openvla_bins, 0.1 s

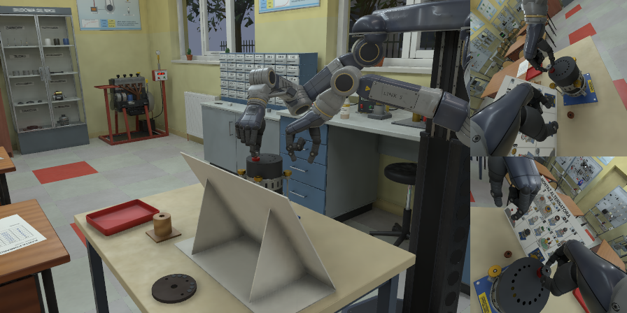R 61 -16 1169, 3 97 26, -39 25 -89, 10, tips 14 30 123, 15 64 125, 7 45 63, -10 43 56, -22 42 51. L 180 3 1046, 3 96 28, 87 11 -48, 17, tips 15 -24 124, 15 -70 125, 6 -43 74, -10 -41 66, -21 -39 59. Base. Camera 1360, -3 -96 -28

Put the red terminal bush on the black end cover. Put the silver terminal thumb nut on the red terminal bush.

127 128 128 128 128 128 0 128 128 128 128 128 128 128 128 128 128 128 128 128 128 128 128 128 128 128 128 128 46 128 128 128 128 128 128 128 128 128 128 128 128 128 128 128 128 128 128
